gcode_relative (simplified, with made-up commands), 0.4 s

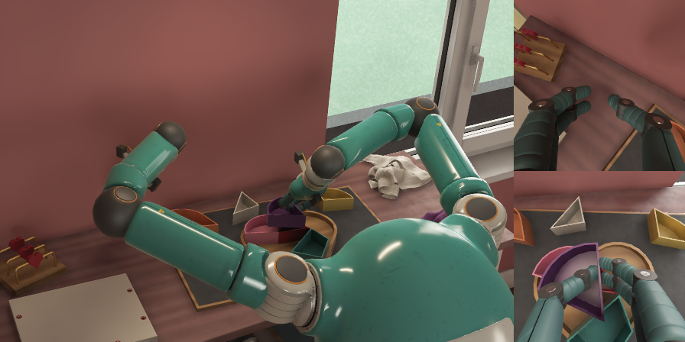R 488 -26 108, 56 -5 -82, -5 -100 3, 0, tips 0 -8 144, 12 6 146, -12 7 146. L 636 343 122, 38 35 -86, 50 -86 -13, 22, tips 0 20 145, 12 -19 147, -12 -19 147. Base. Camera -900 895 1211, 74 -43 -52, -48 -87 5

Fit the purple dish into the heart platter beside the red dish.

T1 G91 G1 X7.3 Y-41.2 Z-1.7 A-0.1 B0.2 C-16.0 S0.6
T2 G91 G1 X0.0 Y0.0 Z0.0 A0.0 B0.0 C0.0 S21.8
